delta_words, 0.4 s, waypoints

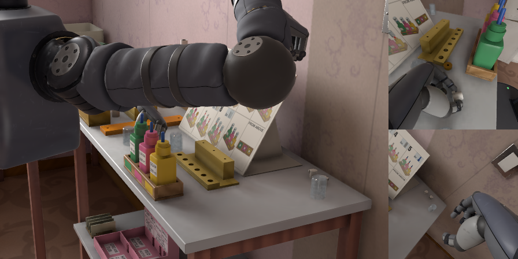R 166 268 1091, 0 100 0, 79 0 62, 20, tips 15 22 125, 15 71 126, 6 44 74, -10 40 66, -22 39 60. L -136 577 1457, -33 79 -52, -88 -6 47, 9, tips 15 -29 125, 15 -64 127, 6 -43 74, -10 -40 66, -21 -39 60. Base. Camera 1413, 0 34 94, 100 -1 0

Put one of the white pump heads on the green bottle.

R right 0 close 1t500500500i500500500m500500500r500500499l500500500 L left 1 down 1 tipaway 0 close 9t501491497i501512497m500500498r500500497l500500498 B500500500
